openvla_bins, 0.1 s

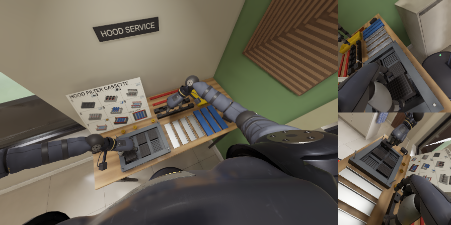R 29 -7 722, 0 53 85, -93 32 -20, 42, tips 15 8 124, 15 86 125, 6 44 74, -10 40 66, -22 39 60. L -224 232 647, -6 62 78, -92 26 -28, 33, tips 15 -14 124, 15 -79 125, 6 -45 62, -10 -43 56, -22 -42 51. Base. Head -18 58. Camera 747, 0 -53 -85

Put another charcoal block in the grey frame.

128 128 128 128 128 128 110 128 128 128 128 128 128 128 128 128 128 128 128 128 128 128 128 129 129 128 128 128 46 128 128 128 128 128 128 128 128 128 128 128 128 128 128 128 128 128 128 128 128
